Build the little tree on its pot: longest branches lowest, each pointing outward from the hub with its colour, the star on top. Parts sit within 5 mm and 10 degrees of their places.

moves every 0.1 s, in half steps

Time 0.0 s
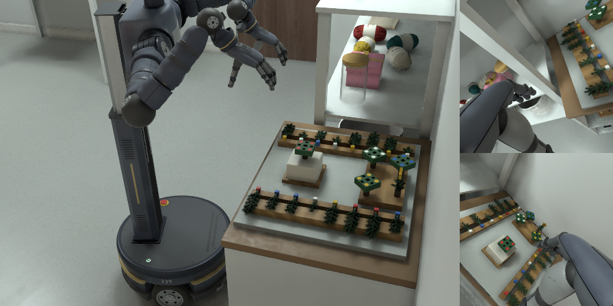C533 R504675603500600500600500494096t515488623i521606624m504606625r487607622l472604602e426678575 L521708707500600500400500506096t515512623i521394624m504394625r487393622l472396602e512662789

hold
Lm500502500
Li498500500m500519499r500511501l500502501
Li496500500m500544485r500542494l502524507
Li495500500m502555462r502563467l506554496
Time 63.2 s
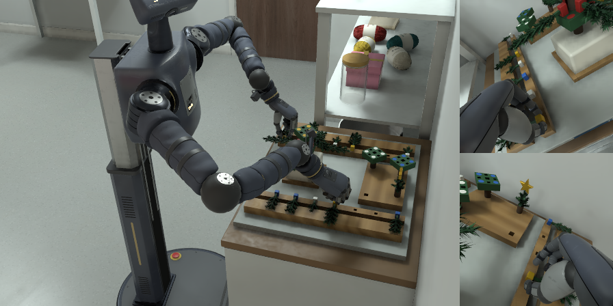C533 R563752564509596526594500467015t515525625i515568626m507543575r490540566l478539560e483692499 L533757658495599486406500534002t515466625i516441626m506457574r490460566l479461559e488689748

Lt500492497i501509497m500500497r500500497l500499498
Lt501488496i502511496l501500497
L500496500m500500497r500500497l501499497
L500478500t502488496m500500497r500500497l501499497
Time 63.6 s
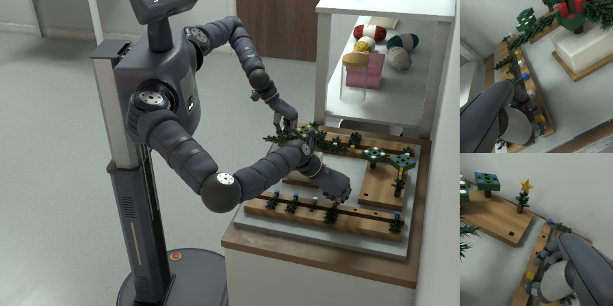C533 R563752564509596526594500467015t515525625i515568626m507543575r490540566l478539560e483692499 L533757658495599487406500534001t515466624i516442625m506457571r490460563l479461557e488689748

L504456499m500500497r500500497
L514434487498494501500m500500497r500500497l500500498
L528420471494488502500t501489497i501511496m500500497r500500497l500500498
L537408454492480503500
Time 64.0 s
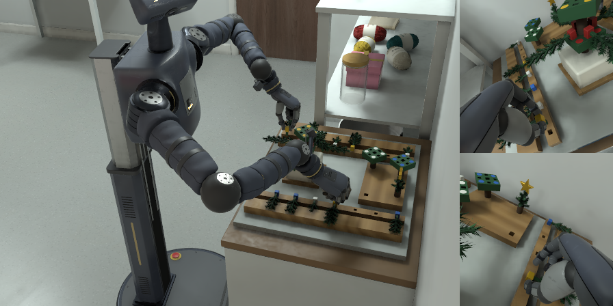C533 R563752564509596526594500467015t515525625i515568626m507543575r490540566l478539560e483692499 L536744655495599484404500529001t515465624i516442625m506456568r490460559l479460554e491687747

L537402441496472501500m500500497r500499498l500499498
L527404432502464499500e615514414
L518410424506456500500m500500497r499499498l500499498e634500385
L507422415511450501500e641488349
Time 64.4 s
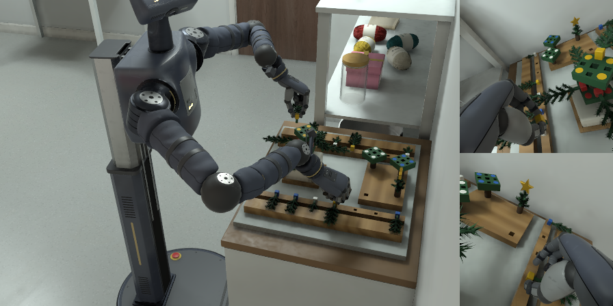C533 R563752564509596526594500467015t515525625i515568626m507543575r490540566l478539560e483692499 L542724642499599483400500504001t515465624i516442625m506456565r490459557l479459552e513689731

L501432411515448501500e628458325
L499444405518448502500m500499499r500498499e603414319
Re500500500 L501456409518448502500e568376333
L504472425513456502500e535390372
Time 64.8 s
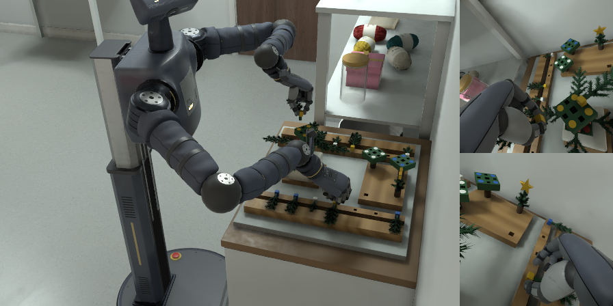C533 R563752564509596526594500467015t515525625i515568626m507543575r490540566l478539560e483692499 L543712623501600495406500467001t515465624i516442625m507455563r490458556l478459551e535673695

L508488444506468500500e513428413
L507504470500484500500e503468453
L504514492e499486485
L501516502e498490501
